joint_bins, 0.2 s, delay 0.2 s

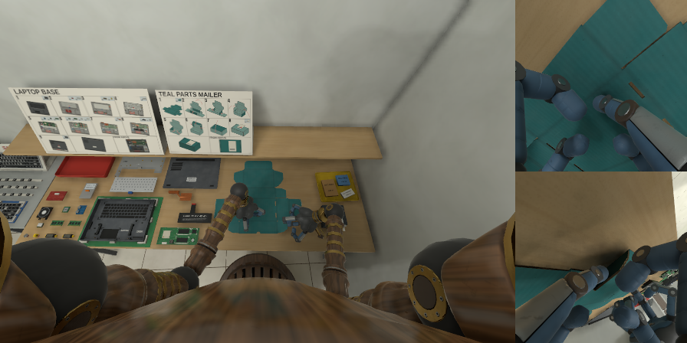R joints 8 -14 8 86 40 -87 -114, 378 -169 32, 0 64 -77, 0 77 64, 15, tips 0 0 179, 34 0 132, 0 34 132, -34 0 132. L joints -24 -4 1 84 9 -85 -68, 420 53 20, -13 -11 -99, -1 99 -11, 13, tips 0 -2 177, 34 0 132, 0 -34 132, -34 0 132. Torso joints 661. Base. Head 0 60. Camera 98 -2 1109, 50 0 -87, 0 -100 0

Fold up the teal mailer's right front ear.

126 125 121 134 128 131 137 18 128 128 128 128 128 128 128 128 128 128 128 128 128 128 128 128 128 128 128 41 128 129 129 128 128 128 128 128 128 128 128 128 128 128 128 128 128 128
